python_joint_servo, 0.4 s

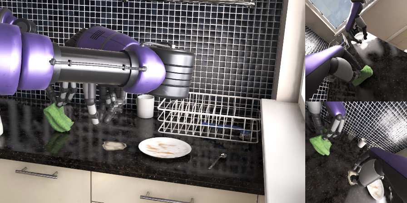R joints 84 5 -90 103 -132 76 -111, 627 204 112, 0 0 -100, 84 54 0, 24, tips 26 56 217, 41 107 219, 11 107 219, -17 70 116, -38 69 104. L joints -29 89 22 126 95 -44 -16, 561 475 118, 2 -4 -100, -69 73 -4, 0, tips 26 -66 218, 42 -91 219, 10 -93 220, -18 -75 98, -39 -73 89. Torso joints 506. Camera -12 -1170 614, 52 81 -27, 85 -53 4
right.servo_j([1.471, 0.085, -1.578, 1.795, -2.311, 1.328, -1.933])
right.gripper.move(0.024)
right.move_thumb(0.026, 0.056, 0.217)
right.move_index(0.041, 0.107, 0.219)
right.move_middle(0.011, 0.107, 0.219)
right.move_ring(-0.017, 0.070, 0.116)
right.move_little(-0.038, 0.069, 0.104)
left.servo_j([-0.506, 1.562, 0.384, 2.194, 1.660, -0.771, -0.275])
left.gripper.move(0.000)
left.move_thumb(0.026, -0.066, 0.218)
left.move_index(0.042, -0.091, 0.219)
left.move_middle(0.010, -0.093, 0.220)
left.move_ring(-0.018, -0.075, 0.098)
left.move_little(-0.039, -0.073, 0.089)
torso.move(0.506)

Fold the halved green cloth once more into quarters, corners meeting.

right.servo_j([1.472, 0.084, -1.578, 1.794, -2.311, 1.329, -1.934])
right.gripper.move(0.025)
right.move_thumb(0.027, 0.056, 0.217)
right.move_index(0.041, 0.108, 0.219)
right.move_middle(0.011, 0.106, 0.219)
right.move_little(-0.037, 0.068, 0.104)
left.servo_j([-0.523, 1.704, 0.360, 2.205, 1.673, -0.678, -0.191])
left.move_thumb(0.028, -0.091, 0.210)
left.move_index(0.039, -0.081, 0.216)
left.move_middle(0.010, -0.080, 0.214)
left.move_ring(-0.017, -0.076, 0.097)
left.move_little(-0.037, -0.072, 0.090)
